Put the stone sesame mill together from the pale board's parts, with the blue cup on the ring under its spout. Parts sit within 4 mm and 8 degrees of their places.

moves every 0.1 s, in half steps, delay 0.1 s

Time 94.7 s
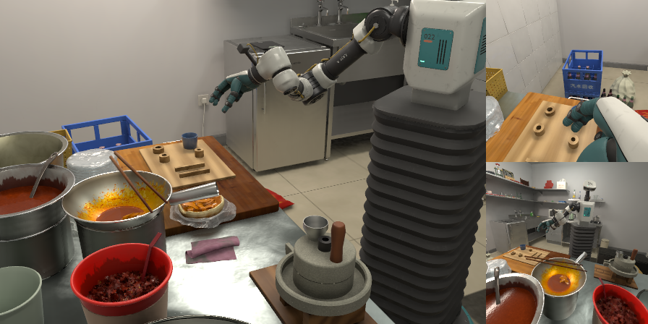C524 R482615610441577474460500592074t515502625i523591626m507591626r490540566l479539559e558616657

hold
hold
hold
R483514517500504500500
R464530535500510500500
R450546555500514500500
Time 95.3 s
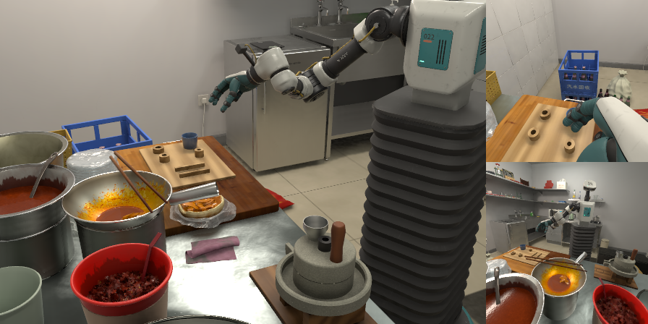C524 R479617614440577476463500593074t515502625i523591626m507591626r490540566l479539559e558615660

R445554564500518500500
R451556573500518500500
R458556574500518500500
R465556579501518501500
R472558583500518500500
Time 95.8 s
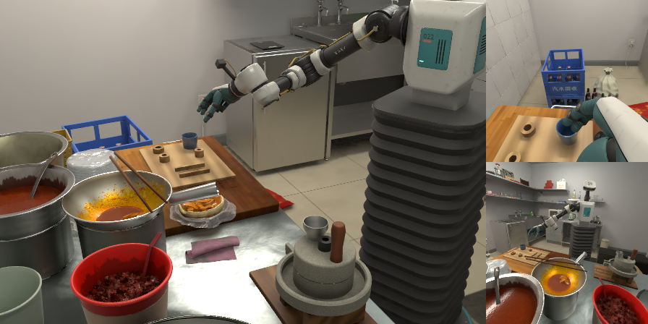C524 R466631632437577485477500597074t515502625i523591626m507591626r490540566l479539559e556605672

R481556586500518500500
R486552583500516500500
R493544571500514500500
R498530552500510500500
R501514530
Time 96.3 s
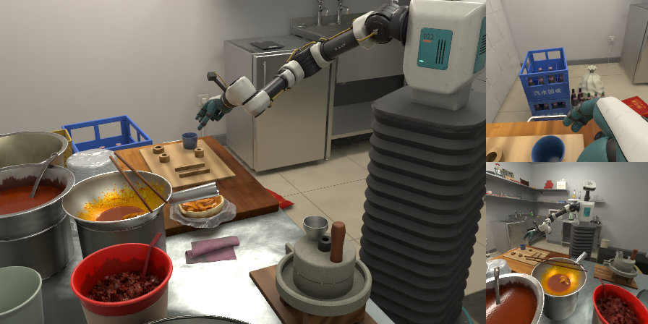C524 R462646653436577494492500600074t515502625i523591626m507591626r490540566l479539559e557597679

hold
hold
hold
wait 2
R503496503
hold
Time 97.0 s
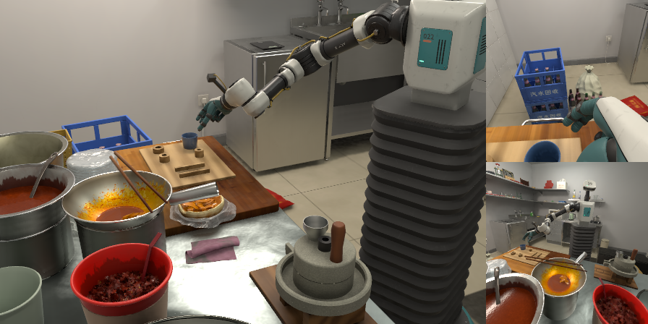C524 R462647655436577495492500600074t515502625i523591626m507591626r490540566l479539559e557596680

hold
hold
R487514498501502501500t500502500m500499500
R472530497t501507500i500498500m500497499r500500498l500500499
R468544495t500502500i500499500m500499500r500499500l501500500
